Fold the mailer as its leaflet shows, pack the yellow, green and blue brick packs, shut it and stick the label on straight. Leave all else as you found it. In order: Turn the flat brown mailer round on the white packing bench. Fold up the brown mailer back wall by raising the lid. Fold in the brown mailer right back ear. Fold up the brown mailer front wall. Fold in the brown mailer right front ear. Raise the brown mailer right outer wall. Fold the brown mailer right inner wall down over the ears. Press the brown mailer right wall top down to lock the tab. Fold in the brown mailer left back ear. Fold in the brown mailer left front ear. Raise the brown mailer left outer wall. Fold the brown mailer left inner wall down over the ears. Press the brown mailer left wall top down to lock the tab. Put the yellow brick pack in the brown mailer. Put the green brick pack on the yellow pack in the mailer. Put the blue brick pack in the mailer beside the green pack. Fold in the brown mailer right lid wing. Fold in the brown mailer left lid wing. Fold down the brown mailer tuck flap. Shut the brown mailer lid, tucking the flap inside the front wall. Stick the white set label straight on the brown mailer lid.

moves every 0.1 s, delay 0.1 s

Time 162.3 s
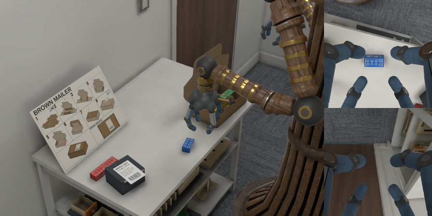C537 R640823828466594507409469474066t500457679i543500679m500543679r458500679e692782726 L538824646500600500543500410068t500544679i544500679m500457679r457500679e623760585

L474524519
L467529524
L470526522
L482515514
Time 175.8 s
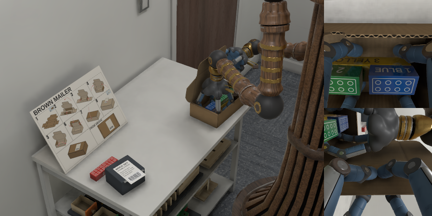C537 R564824751430503428451425545010t500485672i515497671m499515672r485502673e675779730 L557859717500600501511501401078t500549679i549500679m499451679r452500679e597781620

Rt500502499i497502498m500496498r505499497 Lt500500501
Rt500499500i501500500m500501500r499500500
Rt500499500m500501500r499500500 Lm500498501r498500501
Rt500498500i503500501m500502500r498500500 Lt500500499
Rt500498500i503500501m501502500
Rt500493501i507500502m501506501r493499501
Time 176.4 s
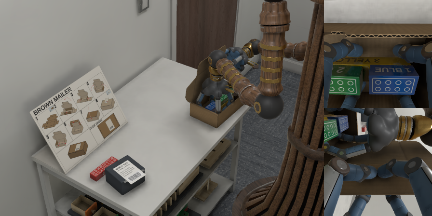C537 R564824751430503429451425545015t500483673i517496672m498517672r482503674e676779729 L557859717500600500511500401078t500549679i549500679m499451679r452500679e597781620

R500500500t500481504i517502504m502519504r481497503 Lm501498500
Rt500473505i524503505m503527505r473496504 Lr497500501
Rt500480504i525504505m503528505 Lt500500501
Rt500492502i521504504m501513503r491499502
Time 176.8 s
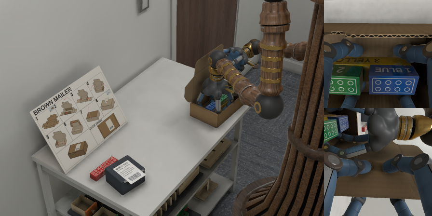C537 R564824751430503429451425545059t500460677i536498676m500538677r461500677e675779730 L557859717500600501511501401079t500549678i549500679m500451679r451500679e597781621

Rt500500501i515503503m500501501 Lm501499500
Rt500499501i507501502m499500501r499501501
Ri496499500m499496501r501501501 Lm501500500
Rm500497500
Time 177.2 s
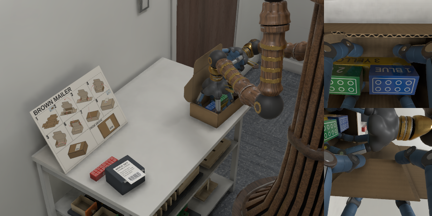C537 R564824751430503429451425545071t500456679i553501680m500546679r456500678e675779730 L557859717500600500511500401079t500549679i549500679m500450679r451500679e597781621

Ri493499499 Lr497499501
Rt500502500i496500499m500497499r503500499 Li503499501
Rt500506498i492500497m500492497r508500497 Lm501501500
Ri492500497m500492497r508500497
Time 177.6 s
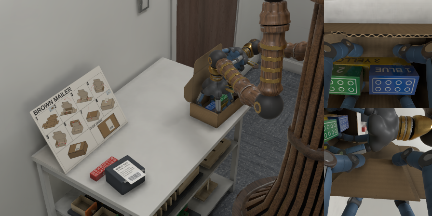C537 R564824751430503429451425545066t500456679i546500679m500542678r458500679e675779730 L557859717500600500511500401079t500549679i549500679m500450679r451500679e597781621

Rt500505498i494500498m500494498
Rm500497500
R501499501t500503500i497500500m500496500r503500500
R501499504499500499500t500503500i496500500m500495499r504500500 Lt500500499m501502500
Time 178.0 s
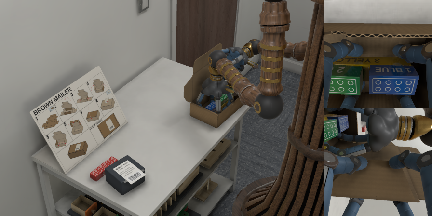C537 R564824751430503429451425545056t500461677i540500677m500537677r465500676e675779730 L557859717500600500511500401079t500549679i549500679m500450679r451500679e597781621

R501500505t500503499i496500499m500494498r504500499
R502500506t500502500i498500500m500497500r501500500
R507500507500500499500t500501500i501500500m501500500r498500501 Lm500502500
R512499509t500501500i502500501m501501501r496500502 L501504498t500500501
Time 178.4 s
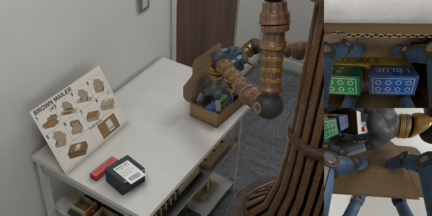C537 R564824753430503428450426546054t500461678i537499677m499534677r468500676e675778731 L557859717500600501511501401078t500549678i549500679m501451679r451500679e597781621

R514499508499500499500t500501500r497500502 L501493498501500502500
R514500508t500496501i503501502m501507502r492500502 L502479497503500504500
R515499511t500495501i505501502m501509501r492500501 L504464496505500506500i500500499m500499500r501500500e500494480
R516499516m501509501 L507458493506500508500t500497500i496501499m500502500r504501499
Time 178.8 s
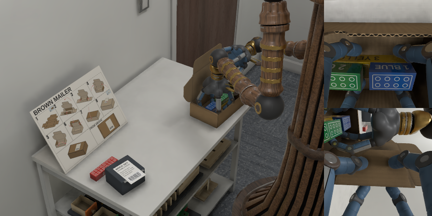C537 R570824758430503429449427547058t500461678i540500678m500539679r462500678e677779732 L557853716496600504511504401077t500549679i551499680m500452679r449499680e598780615

R519499522i502500500m500504500 L507460487509500505500t500494500i493501499m500505500r507501499
R522499524t500498500i502500500r497500500 L505466481512500500500
R527498515505500497500t500494500i506500500m500504500r494500500 L497477478514501495500t500496500i495500500r505500500
R531498502510501493500t500494500 L489487478515501490500t500497499i497500499m500503499r503500499
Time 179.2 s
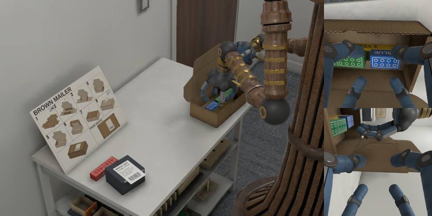C537 R578824767430504429449427546068t500457679i544500679m500544679r456500679e679778735 L559837711492598518511519402067t500543679i545500679m500457679r455500679e602773598

R530498488513501490500i504500500 L485492479515501487500t500494498i493500498m500508498r508500498
R526498478514501489500 L484494479514502487500t500501500i499500500m500501500r501500500
R523498474514501489500 L483495480514502487500t500502501i500500501
R523498473514501489500 L483495481515501487500
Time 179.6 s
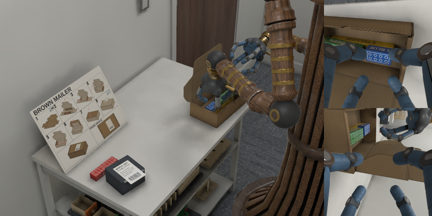C537 R591824762431529434439428532077t500451679i549500679m500548679r452500679e692784718 L553833703510592538513537408060t500540678i541500678m500461678r460500678e605767589

R523498474515501490500 L484495481515501487500
R523498474515501490500 L484495481514501487500
R522498473514501489500 L484495482514501487500
R518498473514501489500 L485495482515501488500
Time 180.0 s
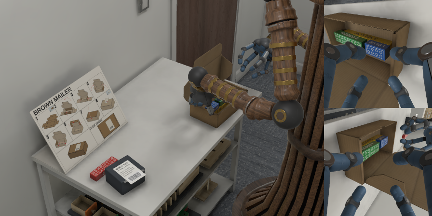C537 R601824751436554445428433518077t500451679i549500679m500548679r452500679e704785701 L546831695527578557521553418064t500542679i542500679m500459678r458500679e605766587

R508500474514501489500 L485496482515501488500
R498502474514501489500 L485496481514501487500
R487503474515501489500 L484496483514501487500
R479504474515501489500 L483496484514501487500
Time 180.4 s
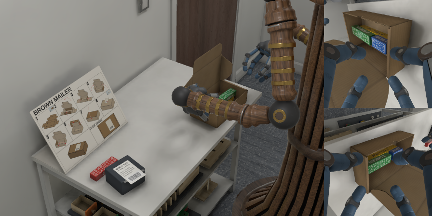C537 R603825740446575461418444506078t500451679i549500679m500548679r452500679e712784692 L540828687541557572531565431064t500542679i542500679m500459678r458500679e601769591

R476505475515501489500 L483496486514502487500e477509515
R476505475515501490500 L482497488514502488500
R476505474515501490500 L481497489514501488500
R476505475515502489500 L481497491513501487500
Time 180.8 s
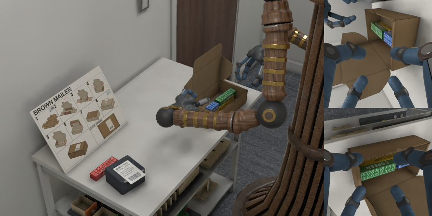C537 R593828730459589480409458496078t500451679i549500679m500548679r452500679e710784693 L532826681551531580543572445064t500542679i542500679m500459678r458500679e590773599

R478504480514502490500 L482497493512502488500
R479503485512501491500 L483498494511502490500e470506522
R479503490512501491500 L487498496509501492500e476504517
R475503499513501491500 L495499499
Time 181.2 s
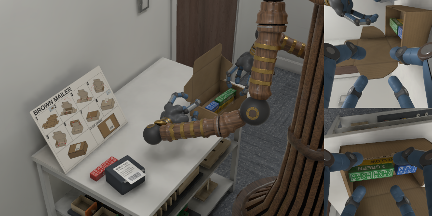C537 R584830722473596500404473491078t500451679i549500679m500548679r452500679e700785700 L524824678556506583554573458064t500542679i542500679m500459678r458500679e577776607

R476501504512501492500 L500499500501500499500
R487499503507501495500
hold
hold
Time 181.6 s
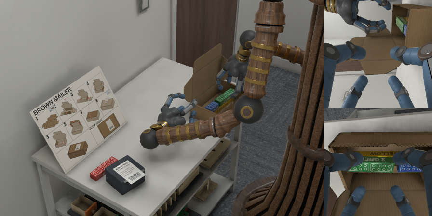C537 R576831724483597515402485489078t500451679i549500679m500548679r452500679e690784705 L522824678556503583556573460064t500542679i542500679m500459678r458500679e576776608

hold
hold
R489509510498499498500 L490500511
R479520519496499496500 L478500523
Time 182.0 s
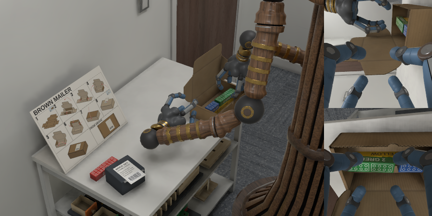C537 R576831724483598514402484489078t500451679i549500679m500548679r452500679e687784706 L522823678556503583556573460064t500542679i542500679m500459678r458500679e574776608

R480527519495499494500 L473500529499500500500e463492502
R489530512494499493500 L473500529499499499500e459486495
R496528505494500494500 L474499527e459485498
R499524501496500496500 L477498526499498500500e465490507
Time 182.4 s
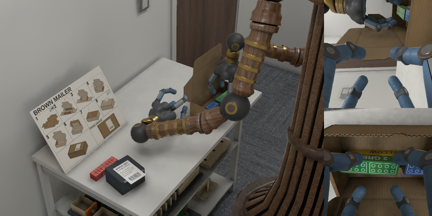C537 R568844730493600506401494489078t500451679i549500679m500548679r452500679e676782713 L510824690557503582556572459064t500542679i542500679m500459678r458500679e557771609

R500521501497500497500 L486498527
R501521501497500497500 L495499529
R501518501497500498500 L505499527
R501515500498500498500 L511499524
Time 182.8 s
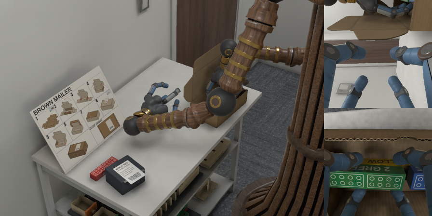C537 R568854730499600501401499489078t500451679i549500679m500548679r452500679e672780715 L504824702556503583557571459064t500542679i542500679m500459678r458500679e551770613

R502511499 L514499521
R501508499 L514499519
R501507499 L510498512
R501506500
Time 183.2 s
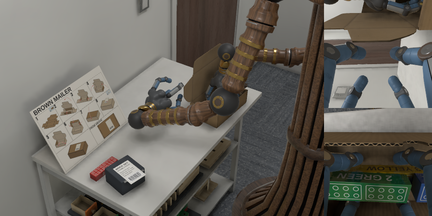C537 R568859730500600500401500489077t500451679i549499679m500548679r452500679e671780716 L510824712555503583557571459064t500542679i542500679m500459678r458500679e556773616

R502506500
Rm500502500
hold
R502506500r499500501
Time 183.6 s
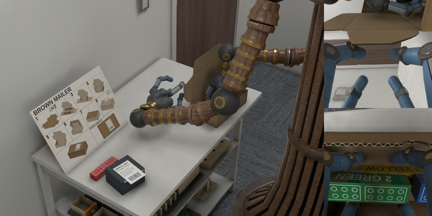C537 R568859730500600500401500489077t500451679i549499679m500548678r452500678e671780716 L510824712555503583557571459064t500542679i542500679m500459678r458500679e556773616

hold
Ri500502501m500503501
L502499500
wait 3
Ri500503501m499503502r498500502 L509499492
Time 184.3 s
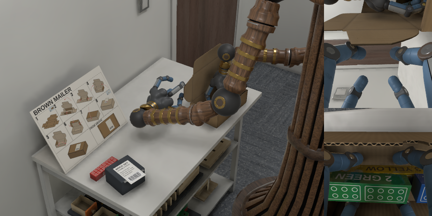C537 R568859730500600500401500489077t500451679i549499679m500548678r452500678e671780716 L510824712555504583557571459064t500542679i542500679m500459678r458500679e556773616

L517499485
L521498485500501500500
L522498487500502500500
Rm499504501r497500501 L524499492500503500500
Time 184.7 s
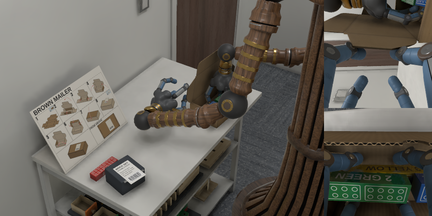C537 R568859730500600500401500489077t500451679i549500679m500548679r452500679e671780716 L517824707555504583557571459063t500542679i542500679m500459678r458500679e565775612

Ri500502501m499505501 L525500497500503500500
L525499502501503500500
L525499507500503499500
Rr496500501 L523499513500503499500t500504501e507502500
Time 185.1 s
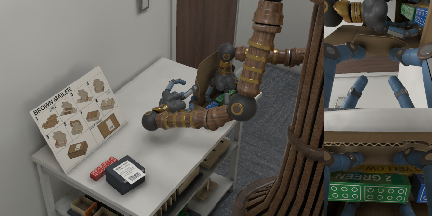C537 R568859730500600500401500489078t500451679i549500679m500548679r452500679e671780716 L526824706558504582555572458062t500540678i541500679m500459678r458500679e573776611

L519499517500503500500t500499500i499501500m500502500r502500500
L515500517500502501500t500495500i498502501m500504500r504500500
Rr496501501 L511500516501501502500r504500500
L508499514502500502500t500495500i498500501m500504500r504500500
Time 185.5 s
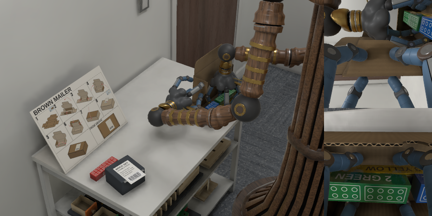C537 R568859730500600500401500489078t500451679i548500679m500549679r452500679e671780716 L534824712561503579554572456058t500539679i538500678m500461679r460500679e575777613

L507499513502500502500t500495500i497500501m500504500r504500500
Ri501501501 L508500510501500502500t500495500i500500501m500504500r504500500
Rt500500501m500504501 L508500506501500502500t500501500i502500500m500504500r505500500
Rr496501502 L505499502m500499500r505500500
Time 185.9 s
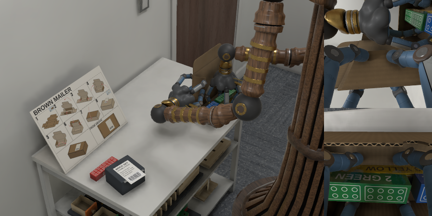C537 R568859730500600500401500489078t500451679i548500679m500549679r452500679e671780716 L537824718561503579551574457048t500533679i536500679m500465679r465500679e576778614

L503499501r505500500
L500499502498500497500m500498500r505500500
L497499504495500494500r505500500
Rm500504501 L496499504494500493500t500494498i492500497m500508497r507500497
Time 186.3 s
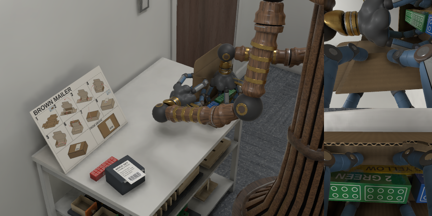C537 R568858730500600500401500489078t500452679i548501679m500549679r452500679e671780716 L537824718561503579553572456052t500536679i538500679m500464679r470500679e576778615

Rt500499500i502501501r495500501 L496499504494499494500r505500497
L496499504495499494500t500494498i491499497m500508497r505500497
L496499503495500494500t500496499i493499498m500505498r506500497
Rt500499500i502500501 L498500502497500496500t500497499i494499498m500505499r506500497
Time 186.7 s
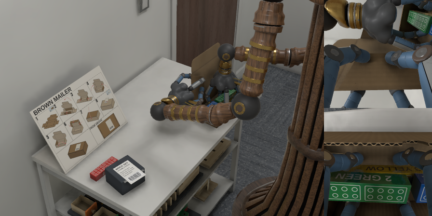C537 R568859730500600500401500489078t500452679i548500679m500549679r452500679e671780716 L535824720561504579560563451038t500530677i532501677m500472676r475500677e573778617

Lt500497499i494499498m500504499r506500497
Li494499498m500504499r506500498
Rr495501502 Lt500497498i493499497m500504498r506501497
Lt500495499i491499497m500506498r509501497
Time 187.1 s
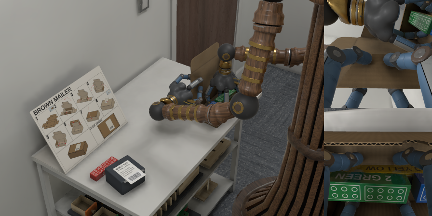C537 R568859730500600500401500489078t500451679i548500679m500549679r452500679e671780716 L534824720561504579562561450030t500527676i528501676m500477674r479499675e573778617

Lt500495499i491499497m500506498r509501496
R501499500500500500500 Lt500496499i491499497m500506498r509501496
Rm500503501r494501502 Lt500495498i491499496m500506497r510501495
Ri501500500m501500500 Lt500495498i491499496m500506498r511501495
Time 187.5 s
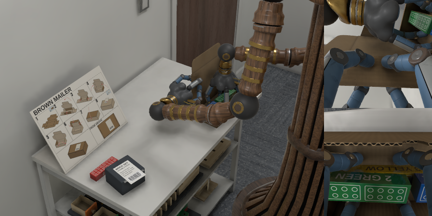C537 R568858730500600500401500489081t500451679i550500680m500552680r449500680e671780716 L534824721561504579562561450018t500521674i522501674m500484672r484499674e573778617

Ri499500499m500497499 Lt500495498i491499496m500506498r511501495
Rr497500500 Lt500496498i489498495m500506497r511501494
R502502499r498500500 Lt500495498i488498494m500507496r513501493
R503505499r499500500 L501499499t500494498i488497494m500508496
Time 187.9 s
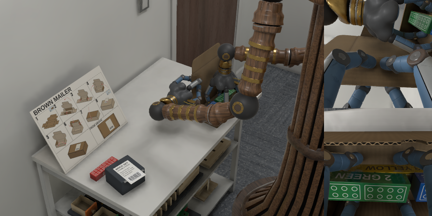C537 R567858730500600500401500489079t500451679i549500679m500550679r449501680e671780716 L534824721561504579562561450012t500518673i519502673m500487671r486499673e573778617

R503507499m500499500 Lt500494497i487497493m500509495r514502491
R503507499r500500501 Lt500493496m501510494r515502490
Rt500501500r500499501 Li486496492m501511493r517503490
Rr501499501 Lt500492496m501512493r517503489
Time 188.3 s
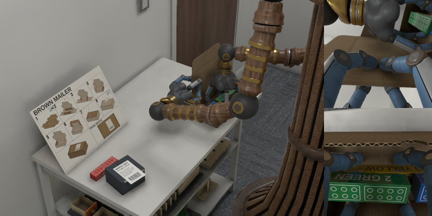C537 R567859730500600501401500489079t500451679i549500678m500549679r449501679e671780716 L534824720561504579561561450010t500517673i518503673m500487671r487498673e573778617

Ri500499501 Lt500492495i485495491m501513492r518503488
R504503499m500499500r502499501 Lt500491495i484495490m501514491r519503487
R504491498501500502500r502499500 Lt500491494i483494489m501515490r520503486
R504477498503500504500 Lt500490494i482494489r521503486
R505462496505500507500t500499500 Lt500492495i484494490m500514491r519504487
R508456494506500508500t500504500i495500500m500496500r505500500 Lt500495497i489494494m500510494r515504491
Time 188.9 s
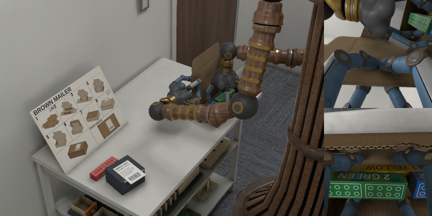C537 R568852730496600504401496489077t500452679i549500679m500549679r451500679e677782713 L534824720561503579562561450009t500516673i517503673m500488671r487498673e573778617

R510454491507500508500t500505500i494500500m500495500r506500500 L501499499t500493496i486493492m501512492r517504489
R507453490506500507500t500505500i494500499r506500500 L501500499t500490494i483493489m501515490r521504486
R499452493505500506500i496500499r504500499 L501502500t500488493i480493487m501519487r524504483
R490450499504500504500t500508498i487500496m500488497r512500496 L501504500t500488492i480493486r524504482
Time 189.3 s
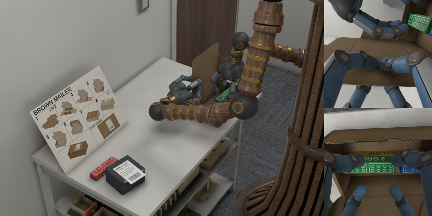C537 R571832727484598512402485488068t500457679i543500679m500544679r457500679e684783708 L534824720561503579562561450009t500516673i517503673m500488671r487498673e573778617

R486449501504500503500t500501500i500501500m500499500r501500500 Lm500519486
R485449502503500504500m500501501 L501503500499500500500r523505483
R484450503503500504500 Li480492486m500520486
R481451506503500503500i502500501 Lt500489493r523506483
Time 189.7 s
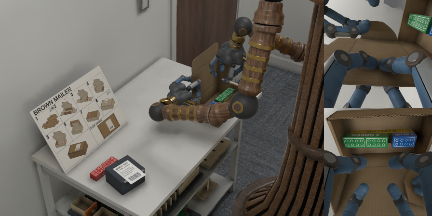C537 R564810728477596517403480487063t500459679i541500678m500541679r459500679e675781712 L534824720561503579562560450009t500515673i517503673m500487671r488497673e573778618

R477454510503500503500
R475457514503500503500
R473459517502500503500
R472463519502499503500 Li480491486
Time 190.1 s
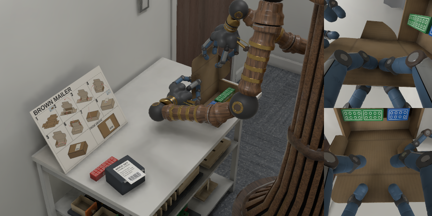C537 R554791733473594521404476486064t500458679i542500679m500542679r458500679e660776720 L534824720561503579562560450009t500515673i517503673m500487671r488497673e573778618

R470473522
R469484524501500501500
R468492526 Li480490486m501520485r523507482
R472496524
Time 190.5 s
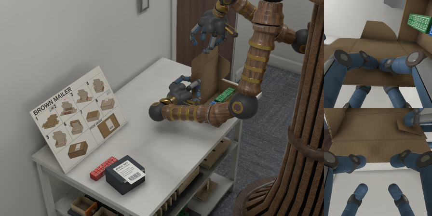C537 R540781742472593523404475485064t500458679i542500679m500542679r458500679e647768727 L534824720561503579562560450009t500515673i517503673m500487671r488497673e573778618

R485498514
R497499504
R502500499 Li480489487m501521485r523508483
hold
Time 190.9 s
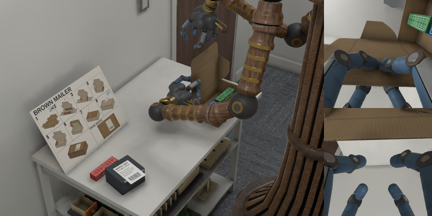C537 R533780748471593523405474485064t500458679i542500679m500542679r458500679e644766729 L534824720561503579562560450009t500515673i517502673m500487671r488497673e573778618

R501500499500500501500
R501500500
R504504497502499502500 Lt499490494i480488487r524509483
R508508492504498504500
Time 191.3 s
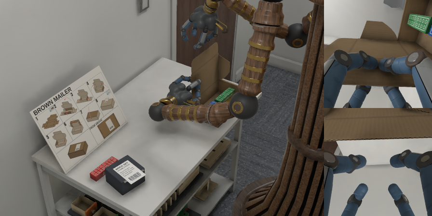C537 R533780747470593523405473485064t500458679i542500679m500542679r458500679e646767728 L534824720561503579562560450009t500515673i517502673m500487671r488497673e573778618

R512509488504497506500
R515506487505498507500 Li480487486m501521484r524509482
R516504488506499508500
R517503487507500509500
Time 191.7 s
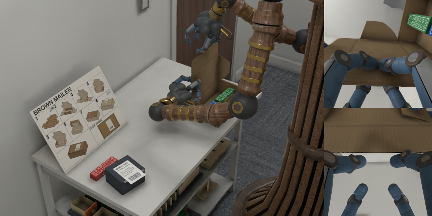C537 R538783743461588528408466480064t500458679i542500679m500542679r458500679e657774723 L534824720561503579562560450009t500515673i517502673m500487671r488497673e573778618

R518503486508500510500t500499500
R518505486509500512500i502498501 Li480485486r524510482
R518508486510500512500t500497501
R518511486510501512500i504497501 Li480484486r524511482
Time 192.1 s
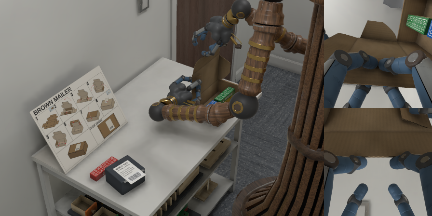C537 R545783738447576538415454475062t500461678i539503678m500542679r458500679e675781713 L534824720562503579561561450008t500515673i517503673m500487671r488497673e573778618

R516515487508501511500t500495502i505496501 Lt499491494m500521484r524512482
R514518489507500510500t500494502i506495501 Lt499491494i480483486
R512520491506500508500t500493503i507495502 Lt499491494m500522484
R510522493505501506500t500493502i508495502 Lt499491494
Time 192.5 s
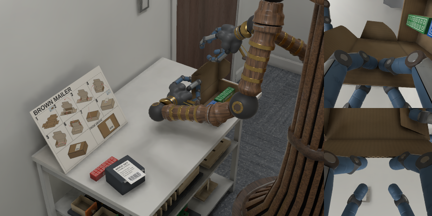C537 R551787733437563545423445469063t500460678i539501677m500542679r458500679e692785702 L534824720561503579562561450009t500515673i517502673m500487671r488497673e573778618

R507522496i508496503 Lt499491494
R504522498500500500500 Lt499491494i480483486
R500521501497500495500 Lt499491494r524513481
R497519504494501491500t500500501i505500501
